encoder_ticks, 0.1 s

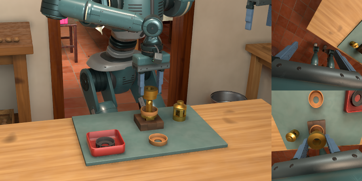R joints 106 50 -111 104 -82 79 -116, 458 -239 138, 1 0 -100, -22 -98 0, 51. L joints 121 36 -106 80 -67 97 -138, 512 210 311, 0 0 -100, 0 -100 0, 110. Torso joints 372. Base. Camera 1346 -964 605, -74 56 -38, 59 81 3
3256,2622,784,3234,1111,2948,724,51,3420,2458,843,2959,1291,3151,479,110,372,0,0,2048

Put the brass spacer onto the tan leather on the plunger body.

3255,2624,784,3236,1110,2947,725,40,3420,2458,843,2960,1291,3150,480,110,372,0,0,2048
